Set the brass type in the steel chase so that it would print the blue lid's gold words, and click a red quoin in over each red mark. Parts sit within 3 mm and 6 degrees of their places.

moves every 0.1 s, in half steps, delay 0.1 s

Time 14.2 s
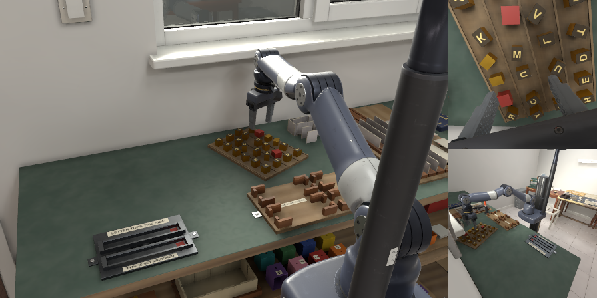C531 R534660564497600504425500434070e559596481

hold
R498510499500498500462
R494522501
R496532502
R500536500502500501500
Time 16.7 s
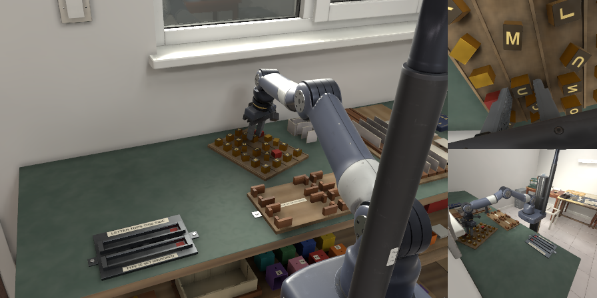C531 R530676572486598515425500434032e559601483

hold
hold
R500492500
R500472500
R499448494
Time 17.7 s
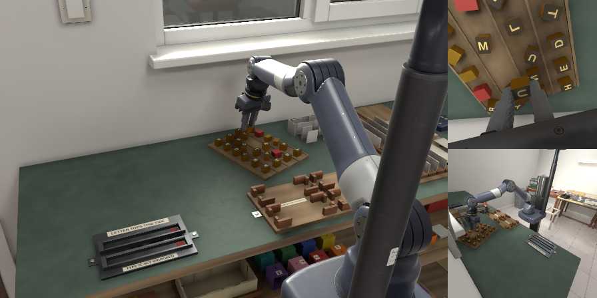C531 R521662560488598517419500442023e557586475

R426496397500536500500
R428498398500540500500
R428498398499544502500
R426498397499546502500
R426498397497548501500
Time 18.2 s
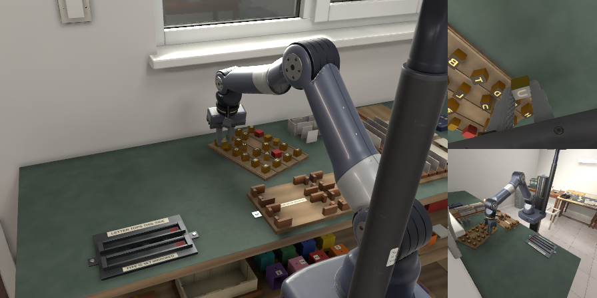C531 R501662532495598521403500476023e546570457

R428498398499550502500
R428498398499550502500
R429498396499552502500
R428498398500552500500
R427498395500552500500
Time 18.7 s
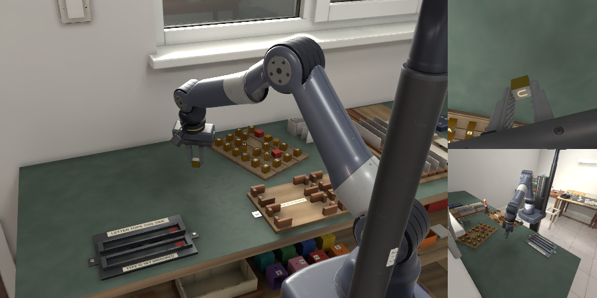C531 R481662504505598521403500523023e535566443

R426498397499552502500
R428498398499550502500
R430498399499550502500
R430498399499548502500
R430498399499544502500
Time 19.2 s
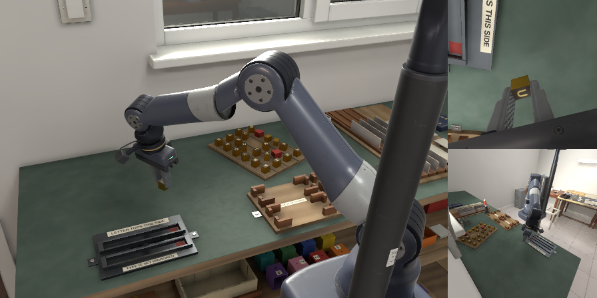C531 R460662476514598516424500566023e522570432

R430500399500542500500
R430500399500540500500
R428500398499536502500
R432500403499530502500
R442508417499524502500
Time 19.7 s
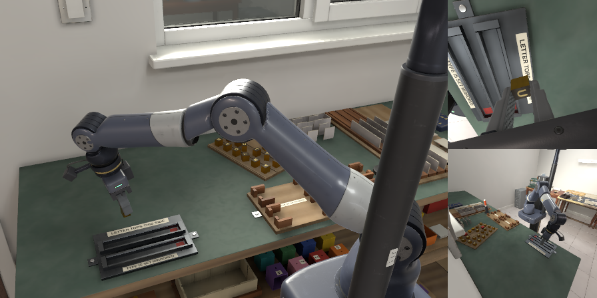C531 R440662448519598510453500588023e509581421

R458520437499516502500
R479526467
R495524490500502500500
R500514500
hold
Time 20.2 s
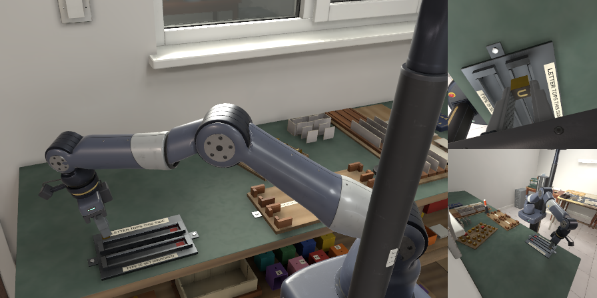C531 R432668437520598508462500593023e502591416

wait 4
R503498502
hold
hold
hold
R503500499
R503504499
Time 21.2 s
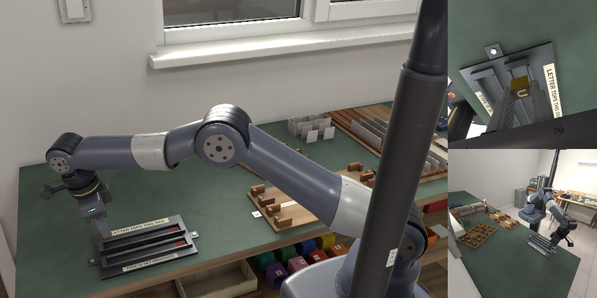C531 R432668437519598508462500593023e502591416

R503508499498500499500
R504510501
R504508501500502500500
R503508499
R503510499
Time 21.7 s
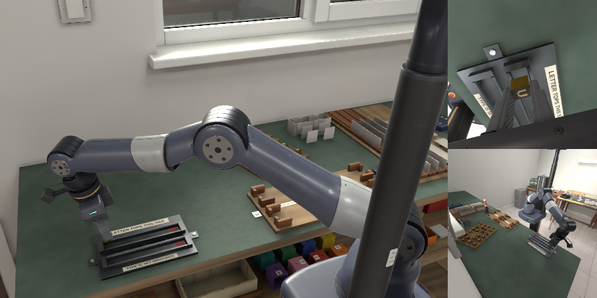C531 R433671438520598507463501593023e501592416

R503510499
R503510499
R503510499
R503508499
R503508499
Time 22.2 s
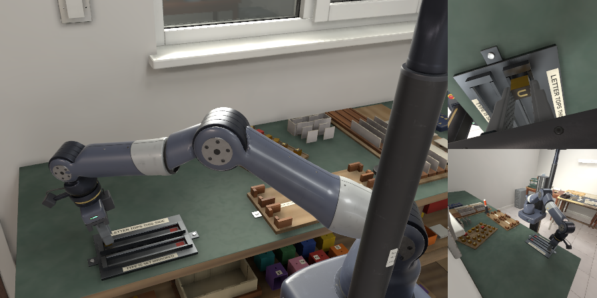C531 R433674438520598508463500593023e501593417

R501508498
R501508498
R498506499
R498504499
R498500496
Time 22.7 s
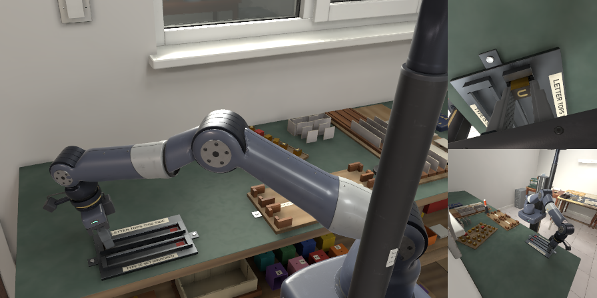C531 R433677437520598508463500593023e500595417

R499498497
R499498497499500502510
R499498497499500502508
hold
hold
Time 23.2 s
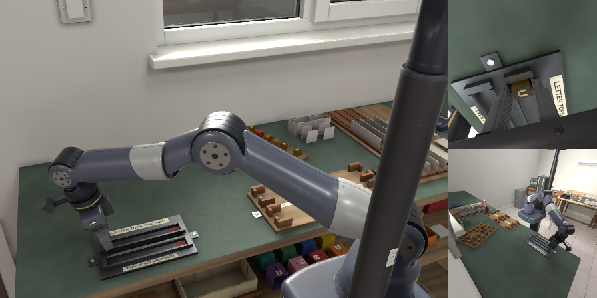C531 R432677437520598507463500593031e500595416

hold
hold
R502482501
R504462505
R515444524499504502500
R530438549499508502500
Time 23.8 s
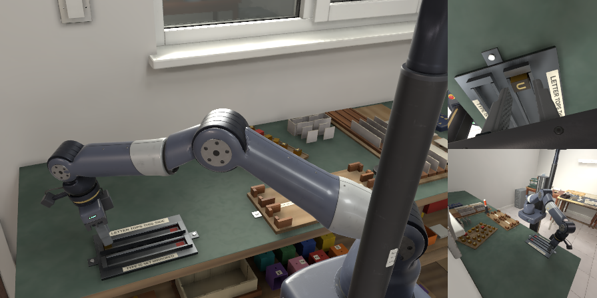C531 R432672438520598507463501593031e500594417

R547456578498514506500
R559480600497518508500
R567494610498524511500
R565498609498526511500
R565498609500528512500
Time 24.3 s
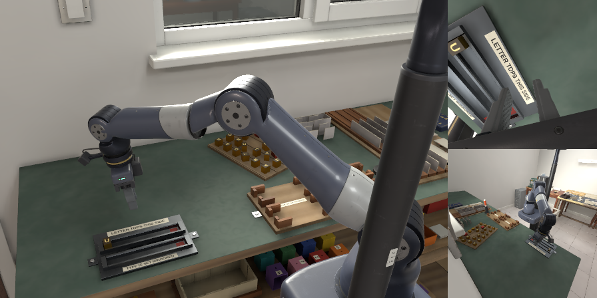C531 R447664463514599502480500598031e511581428

R565498609498532513500
R565496609500534514500
R565498612502534516500
R565498609502534516500
R567498610503536514500
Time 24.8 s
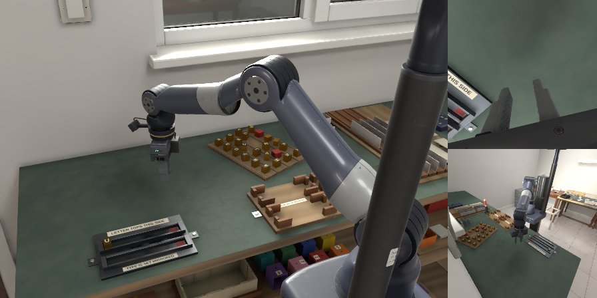C531 R464664493500600499511500599031e524576443

R566498607505536515500
R565498609505536515500
R567498610506534513500
R567498610508534513500
R565496609508534513500
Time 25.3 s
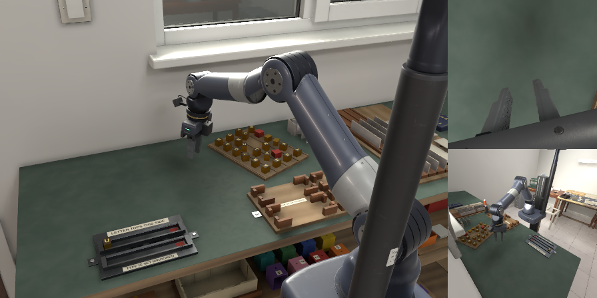C531 R481664524488599505543501590031e536577457

R566498607508532513500
R567498610510530511500
R565498609509528508500
R563498608509524508500
R562500603507522507500
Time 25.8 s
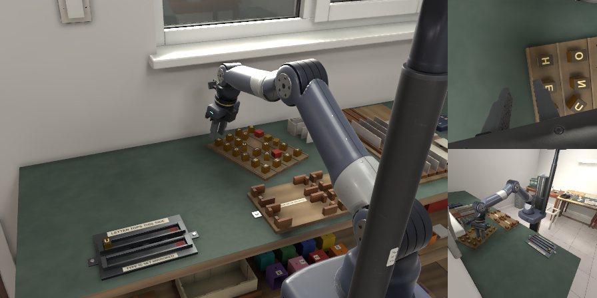C531 R498664554481597517567500574031e545585470

R555510588506518506500
R542520568505512503500
R522524536
R508524510
R501514498
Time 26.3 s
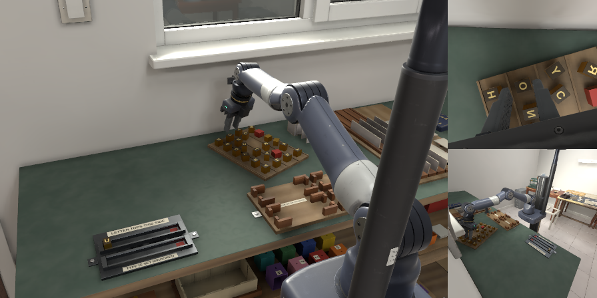C531 R509669573480595523575500566031e551602481

R499504497
hold
hold
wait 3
R501498496
hold
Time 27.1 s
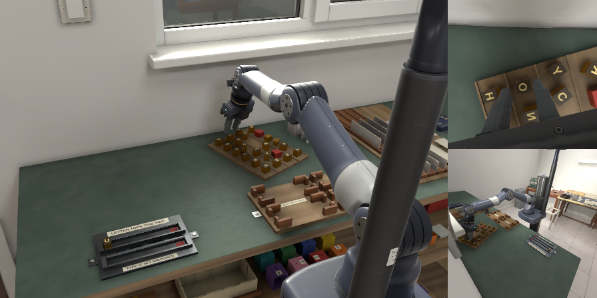C531 R509670573480595523575500566031e551603481

R501498498
hold
hold
R502508501
R502518501
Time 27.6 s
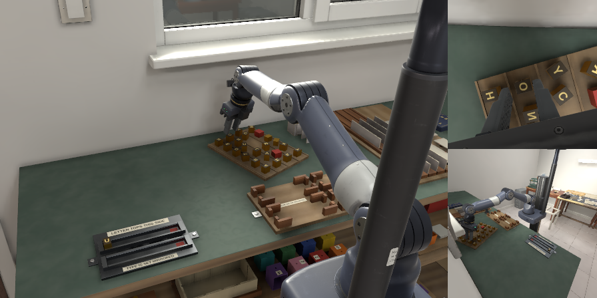C531 R509670572480595523575500566031e551602481

R503524499
R501522498
R501516498
R501508498500500500469
R501502498
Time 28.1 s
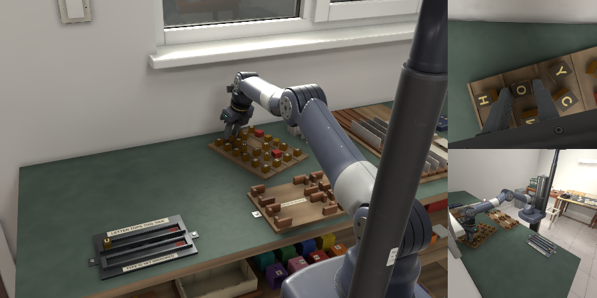C531 R509676573480595523575500566031e550605481

hold
hold
R501494498
R501468498
R499440494
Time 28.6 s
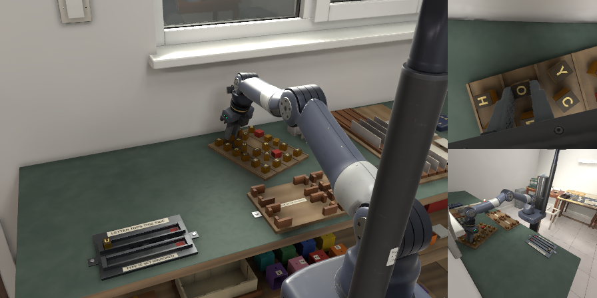C531 R509676573480595523575500566023e550605481

R488428475502498501500
R475432450500492500500
R459454421500486500500
R447480398500480500500
R441494390500476500500
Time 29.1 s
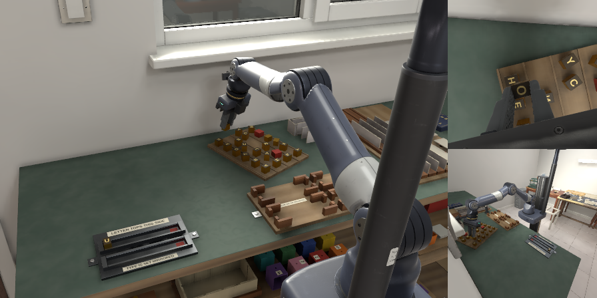C531 R503661562478595522571500570023e549589474

R440496387497474501500
R440498387497470501500
R442498388500468500500
R442498388500466500500
R442498388498464499500
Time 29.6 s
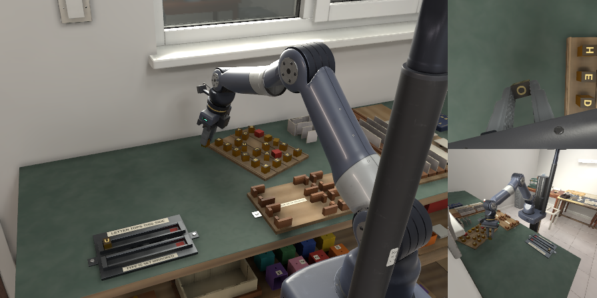C531 R487661532473595516551500586023e544572458

R441498390497464501500
R441498390499464502500
R442496388500464500500
R442496391500464500500
R442498388497464501500
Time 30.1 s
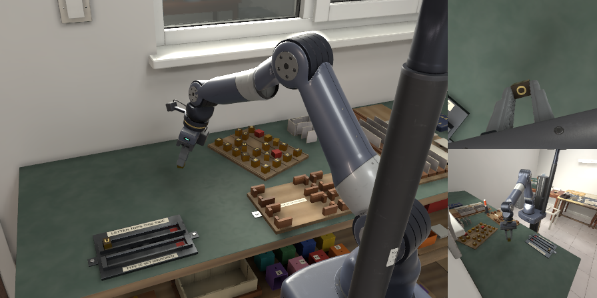C531 R470661501470595506519500598023e539565444

R443498389497466501500
R442496388500466500500
R442496388500468500500
R440498387500470500500
R441498390499472502500
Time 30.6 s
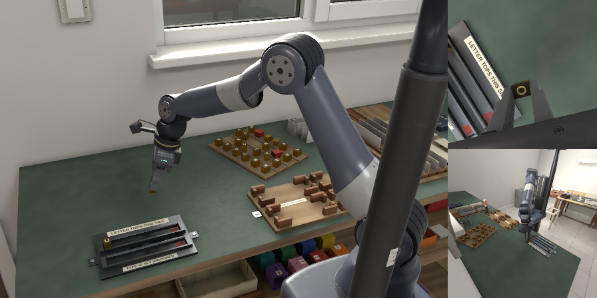C531 R454661471470595496486500599023e532563433

R442500391499476502500
R446504396499478502500
R458522418500484500500
R469536442500490500500
R485538471
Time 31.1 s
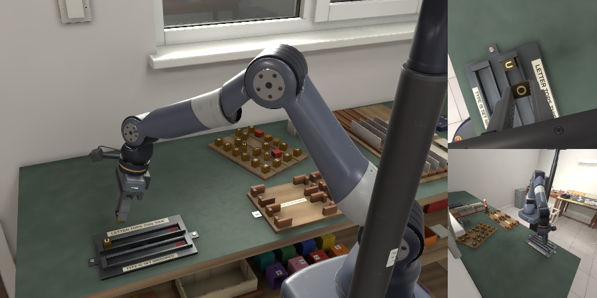C531 R439663443472595489465500594023e523565423

R498528492
R503516499
hold
hold
hold
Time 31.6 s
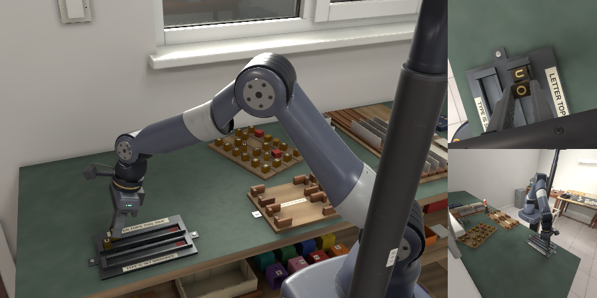C531 R437670439472595489463500593023e520568422

hold
hold
R503498502
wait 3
R503510499
R501522498499498502500
R501526498
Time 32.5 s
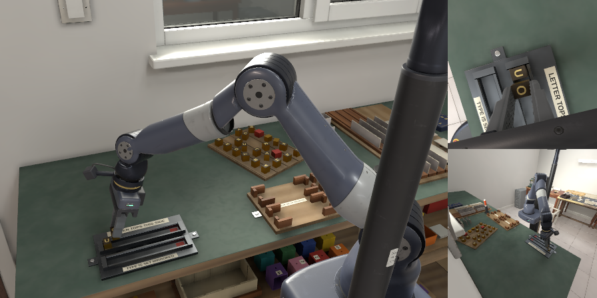C531 R437671439472595489463500593023e520569422

R503520499
R500514500
R498508499
R498504499
R498500499
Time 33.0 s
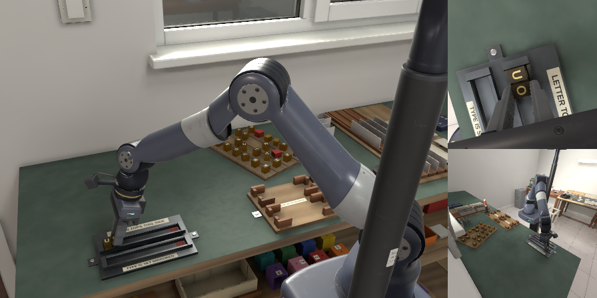C531 R437677439472595488462501593023e517571423

hold
R501498498500500500510
R501498498500500500508
hold
hold
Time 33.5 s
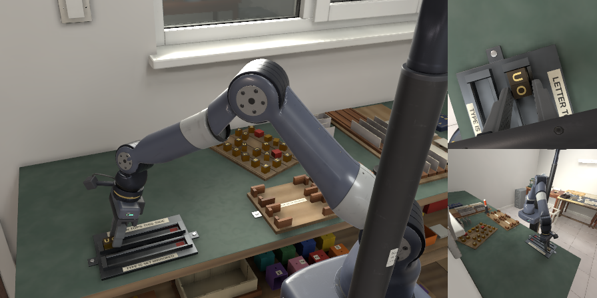C531 R436677439472595488462501593032e517572423

hold
hold
R502482501
R504462505
R515444521500504500500
R528438545499506502500
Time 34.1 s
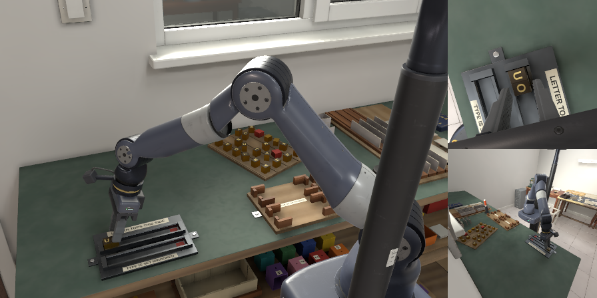C531 R436672440472595488463501593031e518570423

R545454574498508503500
R557478599499512504500
R562494607499516504500
R563498608498518506500
R563498608498518506500
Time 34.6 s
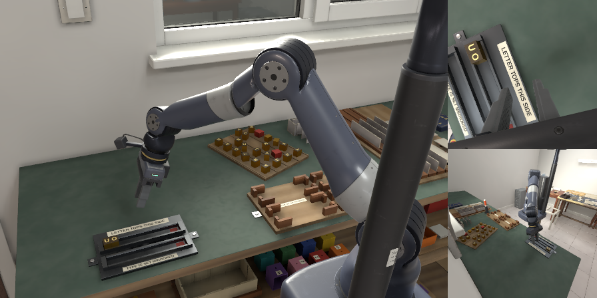C531 R450664463467594490473501596031e529564431

R565498609498520506500
R563500608500520507500
R565500609500522507500
R565498609502524508500
R563498608502524508500
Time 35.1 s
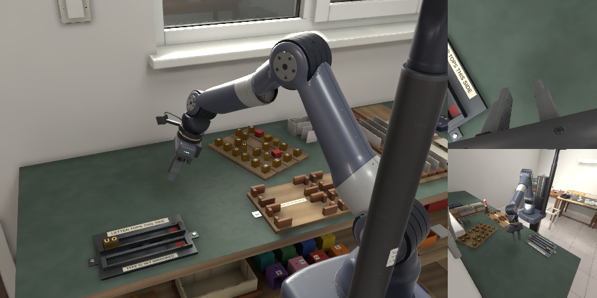C531 R467664494459591496493501600031e538564443

R563498608501524510500
R564498606502522508500
R564498606502524508500
R563500608502524508500
R563498608502524508500
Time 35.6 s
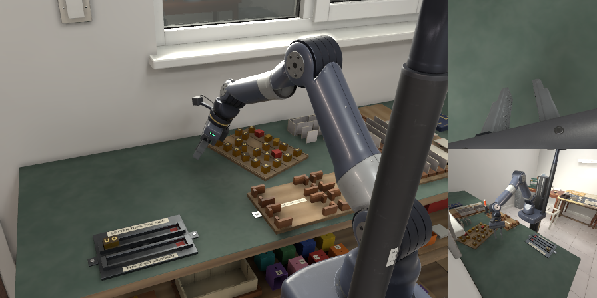C531 R484664524452587507515501599031e547568456

R563498608503522507500
R564498606503522507500
R563498605505522508500
R564498606505520508500
R564498606503518507500
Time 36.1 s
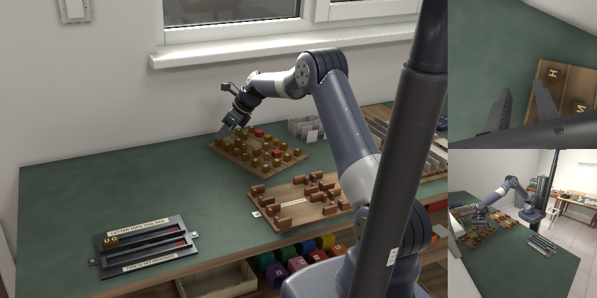C531 R500664554449584519535501594031e555578469

R562500607504516505500
R558500602504514505500
R553508587502512504500
R540516567503508502500
R521522538
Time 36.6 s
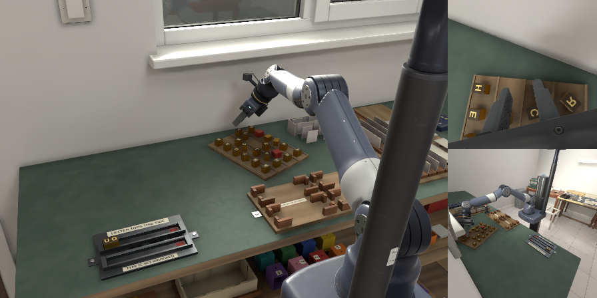C531 R516666580448581527547501588031e563598483

R507524512502502501500
R500514500
R499504497
hold
hold
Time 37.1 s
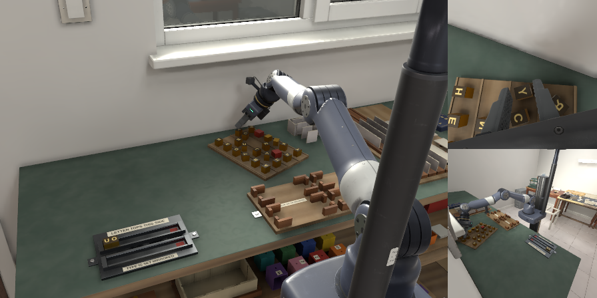C531 R517670584448581528548500588031e564606486

hold
hold
R501498496
hold
R499498497
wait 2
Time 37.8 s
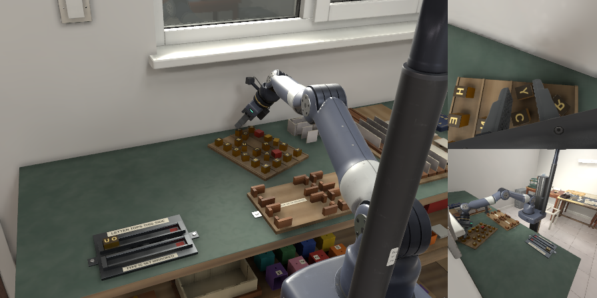C531 R517670583448581528548500588031e564605486

R499508497
R499518497500498500500
R499522497
R501522498
R501516498
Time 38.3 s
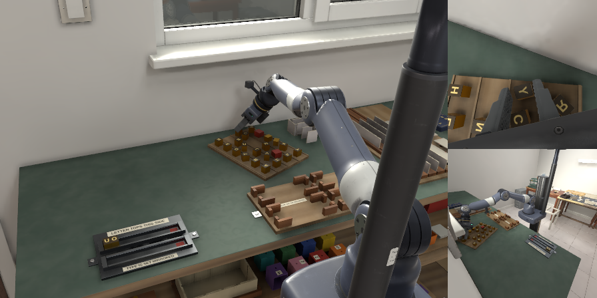C531 R517674583448581528547500588031e564607486

R501508498500500500469
R501502498
hold
hold
R501494498
R501470498
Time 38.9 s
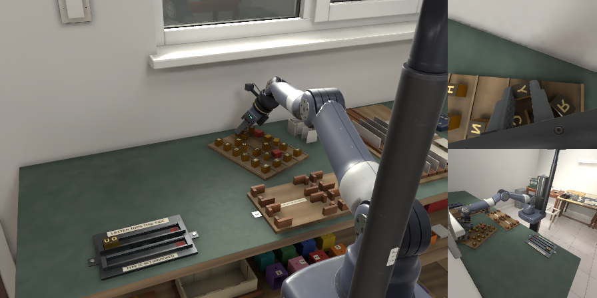C531 R517676583448581528547500588023e564609486

R499442494
R489430476501498498500
R474434452500494500500
R459454423500490500500
R448478400500488500500
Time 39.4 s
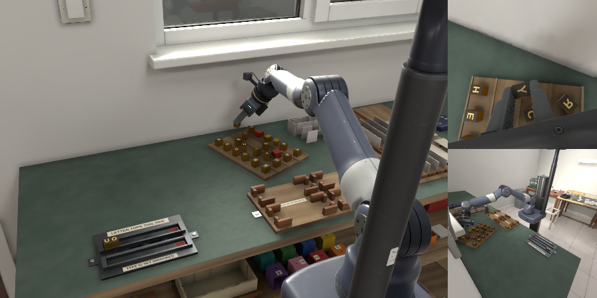C531 R514663578448581527546500589023e563596482

R442494391500486500500
R442498391498482499500
R443498389498480499500
R442498388500480500500
R442498388499478502500
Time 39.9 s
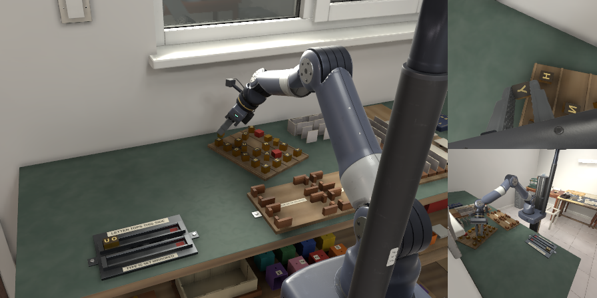C531 R499660550445581519532500595023e557575467

R442498391497476501500
R443498394498476499500
R442498391500476500500
R443496389499476502500
R444496392499476502500
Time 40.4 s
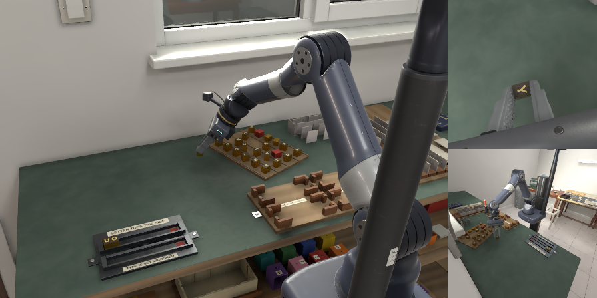C531 R482661519442581507511500599023e551566455

R442498391500476500500
R444498392500476500500
R442498391498478499500
R443498389497478501500
R444498392499478502500
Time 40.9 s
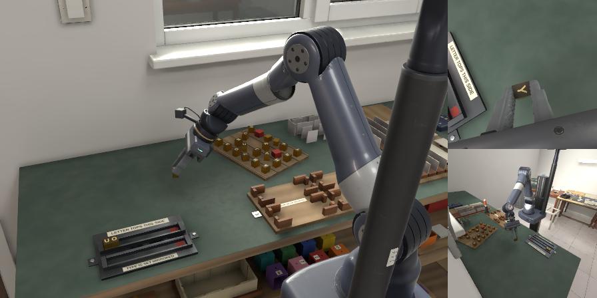C531 R466660489442581493489500599023e544561443

R442496391500478500500
R442496391500480500500
R445498390499482502500
R446500393499486502500
R447504398500488500500
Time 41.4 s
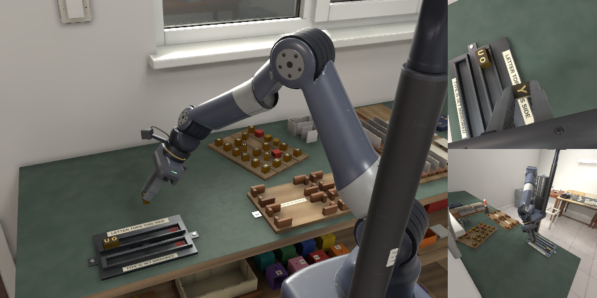C531 R451661459445581482470501595023e536559432

R459522421500490500500
R474536445499494502500
R488538471499496502500
R498530492
R502514501
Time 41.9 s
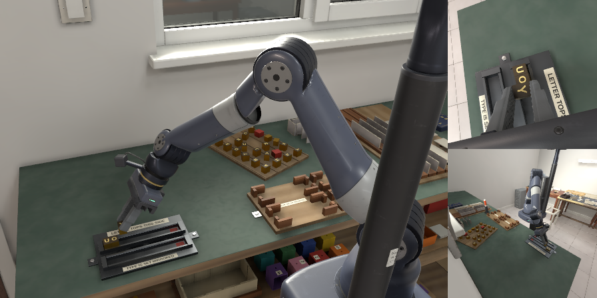C531 R441668440446581478463501593023e528563426

hold
hold
hold
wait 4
R503510499
R503522499
